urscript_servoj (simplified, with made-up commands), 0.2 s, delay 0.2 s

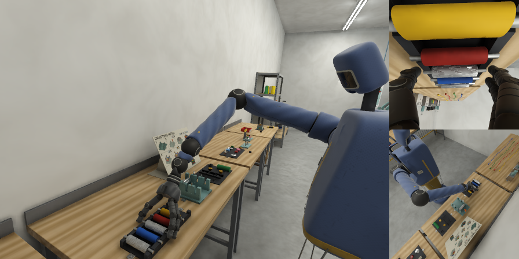R joints 106 -4 -123 94 -15 12 14, 647 429 898, -10 63 -77, -99 -8 7, 152, tips 0 -88 177, 15 87 178, -15 87 178. Torso joints 656. Base. Camera 124 909 1455, 58 -79 -21, -80 -60 5
servoj([1.8545, -0.0758, -2.1395, 1.6322, -0.2539, 0.2071, 0.2387])
rq_move(0)
set_thumb([0.000, -0.088, 0.177])
set_index([0.015, 0.087, 0.178])
set_middle([-0.015, 0.087, 0.178])
set_torso([0.656])
set_base([0.000, 0.000, 0.0000])

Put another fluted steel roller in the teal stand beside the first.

servoj([1.8598, -0.0839, -2.1408, 1.6277, -0.2650, 0.2111, 0.2435])
rq_move(27)
set_thumb([0.000, -0.078, 0.177])
set_index([0.015, 0.076, 0.178])
set_middle([-0.015, 0.077, 0.178])
set_base([0.000, 0.000, -0.0003])
